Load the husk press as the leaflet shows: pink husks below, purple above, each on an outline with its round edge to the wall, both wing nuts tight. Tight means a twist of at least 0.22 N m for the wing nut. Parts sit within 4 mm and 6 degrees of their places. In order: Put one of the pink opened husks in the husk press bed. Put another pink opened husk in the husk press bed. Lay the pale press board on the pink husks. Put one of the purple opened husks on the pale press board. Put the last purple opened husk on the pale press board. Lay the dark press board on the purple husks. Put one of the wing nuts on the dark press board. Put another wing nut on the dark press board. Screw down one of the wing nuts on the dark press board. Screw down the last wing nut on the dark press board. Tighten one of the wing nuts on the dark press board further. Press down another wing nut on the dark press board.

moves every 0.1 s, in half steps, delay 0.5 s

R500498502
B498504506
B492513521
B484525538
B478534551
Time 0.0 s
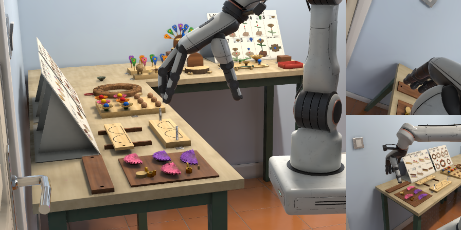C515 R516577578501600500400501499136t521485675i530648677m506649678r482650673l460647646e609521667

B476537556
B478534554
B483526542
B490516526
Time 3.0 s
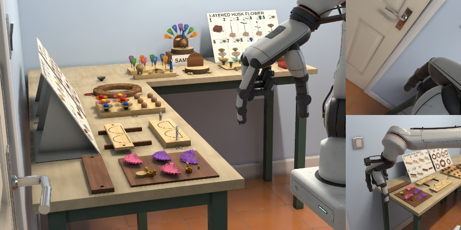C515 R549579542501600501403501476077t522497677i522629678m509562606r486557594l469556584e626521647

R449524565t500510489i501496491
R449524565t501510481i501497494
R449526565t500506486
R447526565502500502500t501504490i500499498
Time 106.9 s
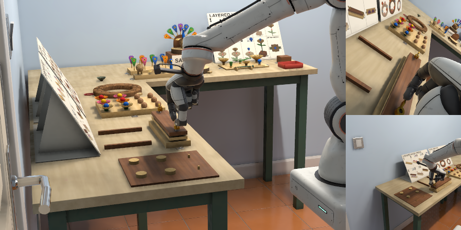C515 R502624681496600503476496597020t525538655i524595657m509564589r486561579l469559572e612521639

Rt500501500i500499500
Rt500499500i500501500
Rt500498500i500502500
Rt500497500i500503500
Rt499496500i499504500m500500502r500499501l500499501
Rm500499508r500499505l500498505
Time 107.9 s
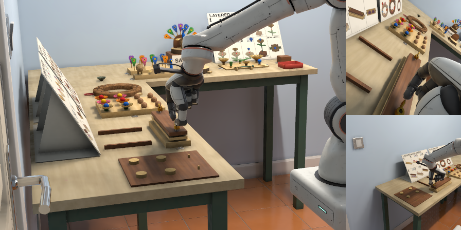C515 R502623681496600503476496597024t525535655i524598657m509564589r486560579l469559572e612521639

Rr500500503l501500502
Rr500500503l500500502
Rl500500503
hold
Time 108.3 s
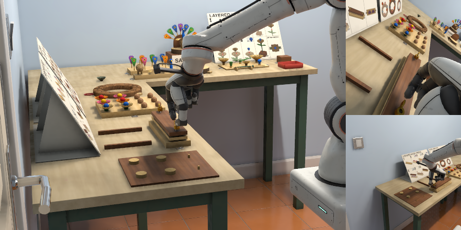C515 R502623681496600503476496597027t524533655i523600657m509563600r486557588l469556580e612521639

R500490504l501500502
R500470508
R498454524
R493454554
R489466580
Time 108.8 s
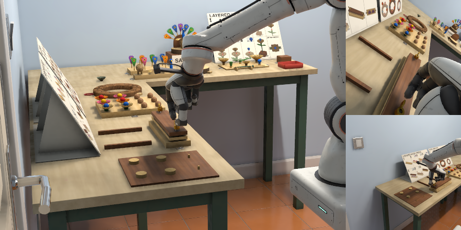C515 R502623681496600503476496597026t524533654i523600656m509562605r486557594l469556583e612521639

R486484594502500498500
R484496598
R484500596504502500500
R486500598506502500500
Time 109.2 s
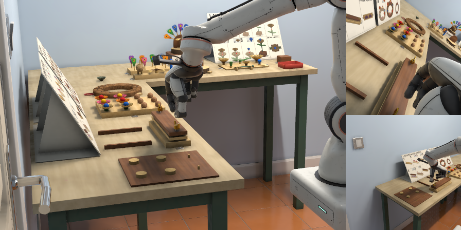C515 R501616685496600503476496597026t524533654i523599656m509562605r486557594l470556585e614521640

R486500600
R484500596
R486500592506500502500
R489500578506500500500
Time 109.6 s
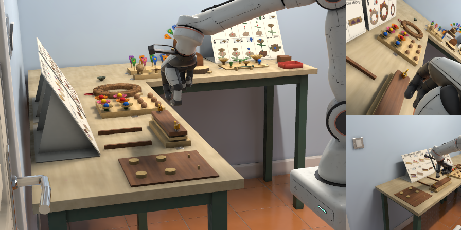C515 R498613705498600503476497597026t524533654i523600656m509562605r486557594l470556585e608522642

R493500556
R495500532
R498500512504500502500
hold
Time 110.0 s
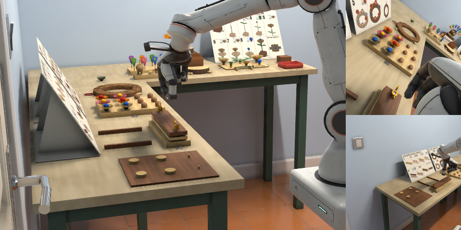C515 R494614727498600504477495597026t524533654i523600656m509562605r486557594l470556585e600524649

hold
hold
R502498498
hold
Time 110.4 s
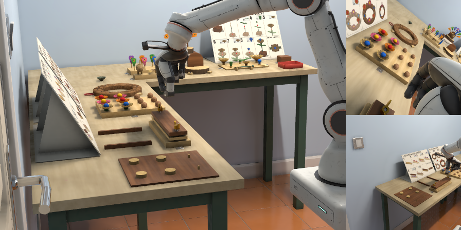C515 R493614737499600505477494597026t524533654i523600656m509562605r486557594l470556585e594527654

R502498496
hold
R502498498
hold
hold
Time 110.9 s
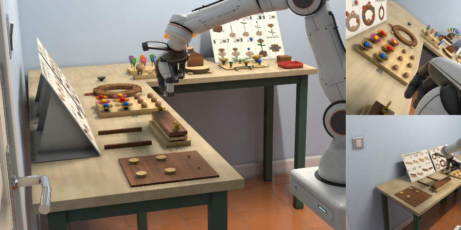C515 R493614738498600507477493597026t524533654i523600656m509562605r486557594l470556585e594526654

Rt502502501i500503502m500500501
Rt529517504i499522509m499500516r500499505
Rt558543496i501554510m497529557r498504535l500497512
Rt564568476i508582490m496599567r492553573l491520551
Rt537580457i511574472m498644522r490628550l476578558
Rt496572455i513542474m501612483r492632506l471614519
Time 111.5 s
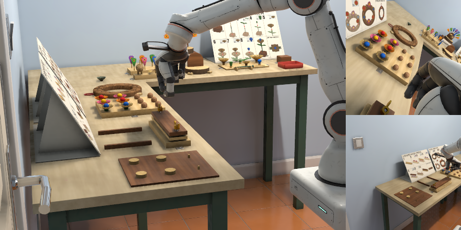C515 R493614737498600507477493597026t524533654i523600656m509562605r486557594l470556585e595526653

Rt487542469i508515487l482589484
Rt488515490i503502499
R502498498t497493507i493477522m499480514r500497502l500508493
Rt492473518i486432541m498416525r502450523l502483512
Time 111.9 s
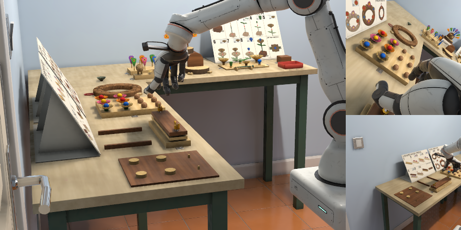C515 R493614737498600507477493597042t594589643i528676659m505630679r482587660l468564625e595526653

Rt479454518i488391535m501367485r506384505l512429522
Rt462442505i495402514m504387436r509378453l523393485
Rt460448492i501445498m501447434r508425430l520415448
Rt471465493i500486497r503478452l518467446
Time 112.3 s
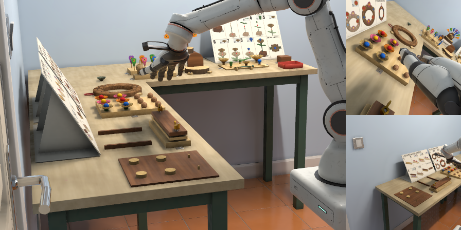C515 R493614737498600507477493597039t585644606i537701641m507709653r476697647l442670626e595526653

Rt485484494i500494498m501499491r501497485l505496473
Rt493497495i500494498r500500491l501499490
R494500500t498498497i500496499
R478504500t498500497
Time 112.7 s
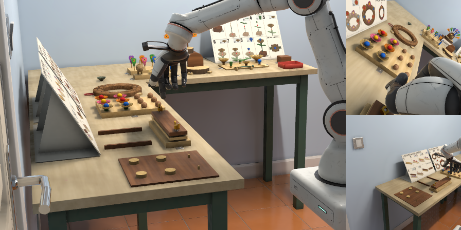C515 R493614737498600507477493597000t561598625i523590682m507573641r482578648l449589643e595526653

R464510497
R458520497t499500499
R464526497
R482528500
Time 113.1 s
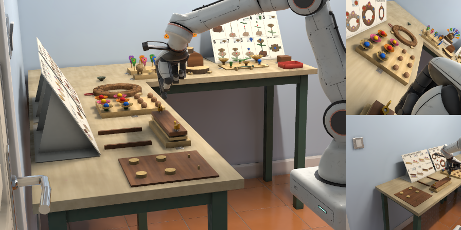C515 R493614737498600507477493597000t531563616i524568677m509562606r486557596l468555586e595526653

R500520504
R510508514
R518500524
R530498526
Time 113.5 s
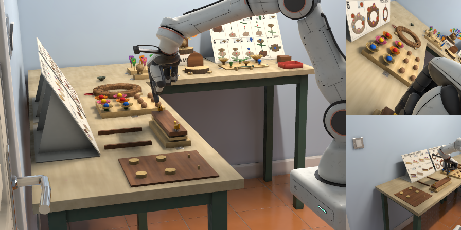C515 R485617737499600507477493597000t530563614i524568677m509562606r486557594l468555585e589529656

R540498519
R546496501i500501500
R540496479
R527498460
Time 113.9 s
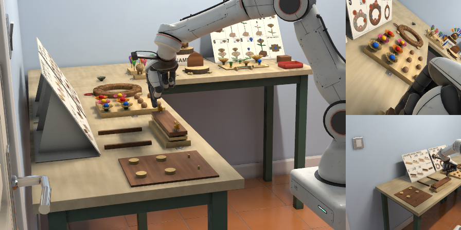C515 R484621739498600507477493597000t530562614i524568677m509562606r486557594l468555585e586530657

R507498454i500502501
R485500456i499502501
R469500467i500499500
R458500483i501494498
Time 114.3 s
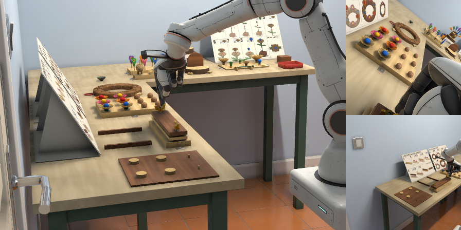C515 R492621742498600507477493597000t530562614i524569677m509562606r486557594l468555585e591528657

R456498503i501493498
R460500523i501494498
R475500538
R499498544i500499500
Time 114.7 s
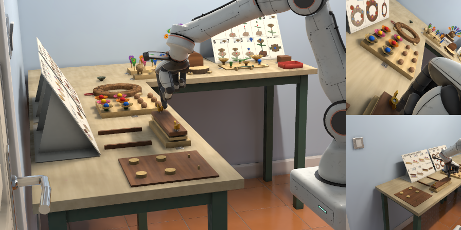C515 R492621733498600507477492597000t530562614i523574679m509562606r486557594l468555585e594526653

R517498542
R535498533i499504501
R546498513i500502501
R550498493
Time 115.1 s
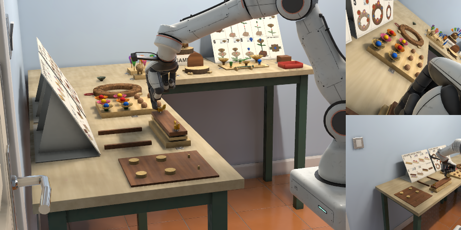C515 R483622735499600507477493597000t530562614i525564675m509562606r486557594l468555585e587530655

R542498475
R527500460i499503501
R505498452i499503501
R483500456
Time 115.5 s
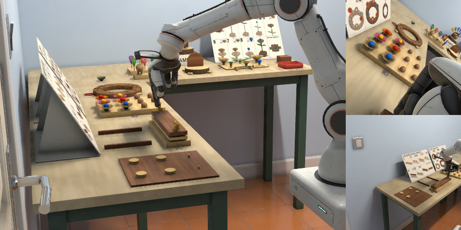C515 R487622743498600507477493597000t530562614i525563675m509562606r486557594l468555585e587530658

R469498467
R458500485i500498499
R456500505i500497499
R462500525
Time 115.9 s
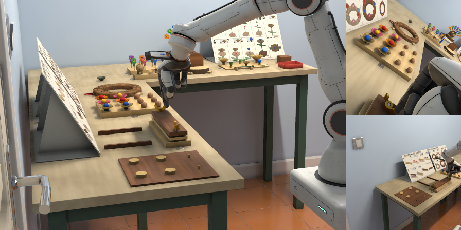C515 R494622738497600507477492597000t530562614i525567677m509562606r486557594l468555585e594527654

R479498538i500497499
R501498544i500501500
R519498540
R538498529i498507503
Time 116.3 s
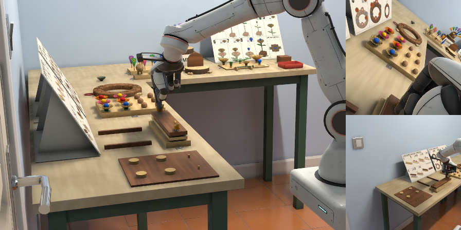C515 R487622732498600507477493597000t530562614i524568677m509562606r486557594l468555585e591528653

R546498511i498507502
R548498493
R540500473i499505501
R523498458i500499500
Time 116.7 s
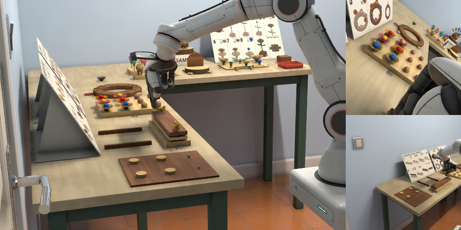C515 R484622740499600506477493597000t530562614i525562674m509562606r486557594l468555585e585531657

R503498454i500496499
R483500458i501492497
R467500469i501491497
R456498487i501492497
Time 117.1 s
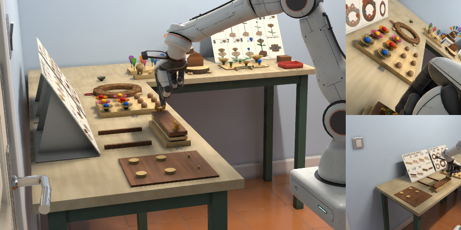C515 R493622741498600507477493597000t530562614i524572677m509562606r486557594l468555585e591528656

R456498507i501493498
R466500527i500498499
R483500540i500499500
R503498546i499503501
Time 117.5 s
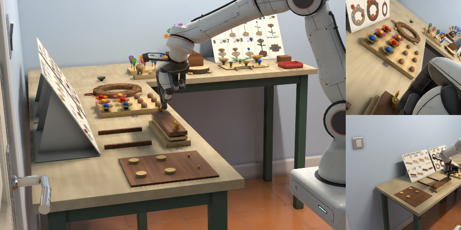C515 R492622733498600507477492597000t530562614i524570677m509562606r486557594l468555585e594527653

R523498542
R540498529
R548498511
R550498491
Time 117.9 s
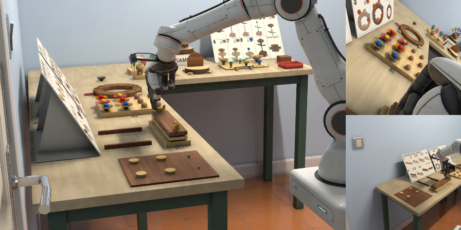C515 R483622735499600507477493597000t530562614i526559673m509562606r486557594l468555585e586530655

R542500475
R533504463i499504502
R515514454
R489516456
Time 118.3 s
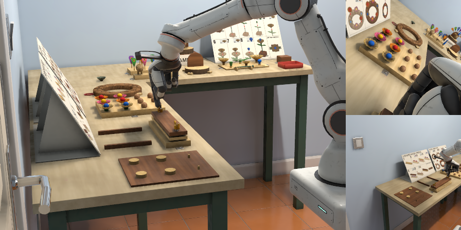C515 R488622742498600506477493597000t530562614i526559673m509562606r486557594l468555585e587530658

R473516468i501495498
R460512487i501496498
R460502509
R474498526i499502501
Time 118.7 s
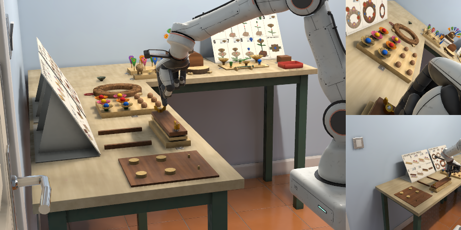C515 R493620737496600508477492597000t530562614i525566676m509562606r486557594l468555585e594527654

R489498530i498507503
R500498516i499507503
Ri499505502
hold
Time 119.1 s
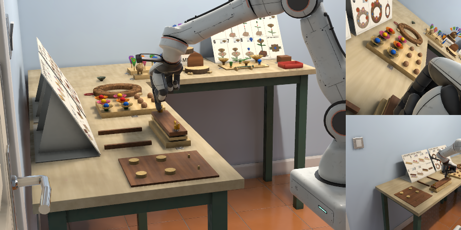C515 R488622732498600507477492597000t530562614i526561674m509562606r486557594l468555585e590528654

Ri500500501
R502492494i500501500
R502474482
R511460464i500501500
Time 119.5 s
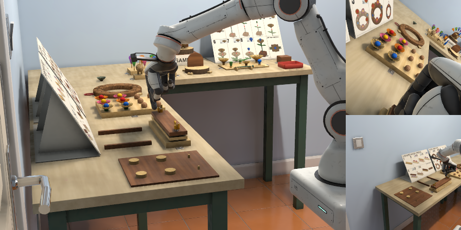C515 R484622737498600507477493597000t530562614i525566676m509562606r486557594l468555585e586530657

R523456438500502500500
R533466419500506500500i499502501
R540482409500510498500
R542496405498512498500i499503501
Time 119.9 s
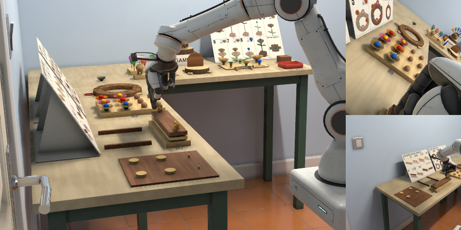C515 R484622736498600507477493597000t530562614i525567677m509562606r486557594l468555585e586530656

R542502405498514498500
R542502403498514498500i500501500
R542502403498514498500
R542502407496514498500
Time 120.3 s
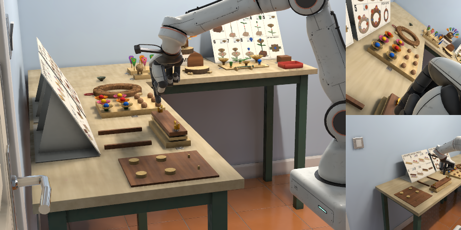C515 R489613722498600508480492598000t530562614i525566676m509562606r486557594l468555585e594526650

R540502409496512498500i500499500
R533502421496510498500i500500501
R525502442496508496500
R515502466498506496500
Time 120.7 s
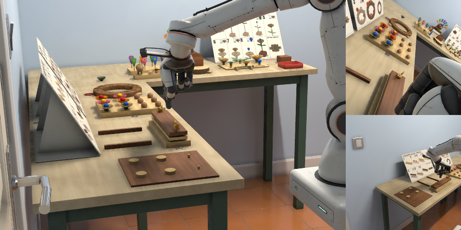C515 R498613700498600509490491599000t530562614i525568677m509562606r486557594l468555585e604523643

R506502486
hold
hold
hold
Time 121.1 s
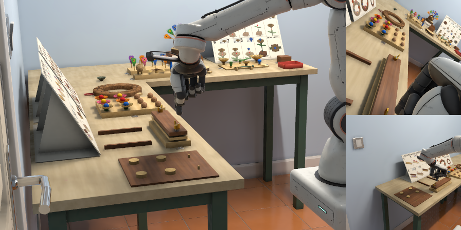C515 R506614682498600508499492600000t530562614i525567677m509562606r486557594l468555585e611522639

hold
hold
hold
R500500502
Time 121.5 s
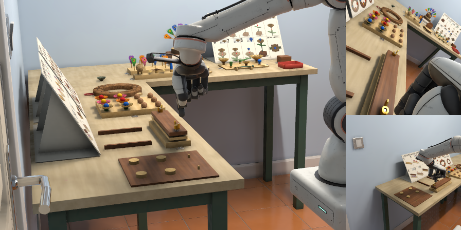C515 R507614679500600508500492600000t530562614i525566676m509562606r486557594l468555585e611522639

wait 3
R482504500
R464508499
R456518501
R462526501
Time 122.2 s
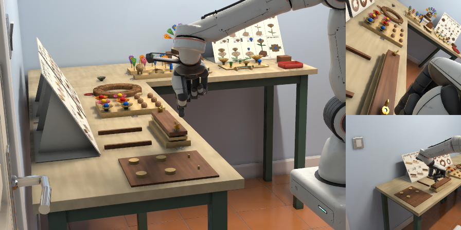C515 R507614679500600507500493600000t530562614i525566676m509562606r486557594l468555585e610522639

R478528500
R494522502498498502500
R506512512
R512504524
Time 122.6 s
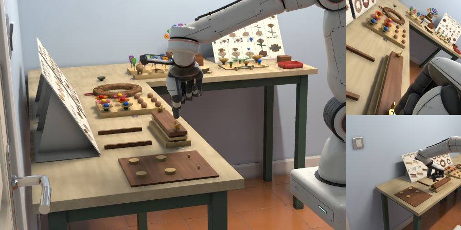C515 R502616679500600507500493600000t530562614i525566676m509562606r486557594l468555585e606522639

R525498530
R538498527
R544498511
R542498487
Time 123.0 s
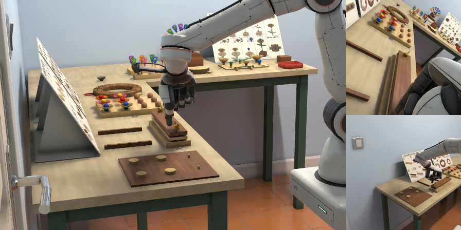C515 R497621680500600507500493600000t530562614i525566676m509562606r486557594l468555585e599524639

R533500467
R515500454
R493500454
R473500462
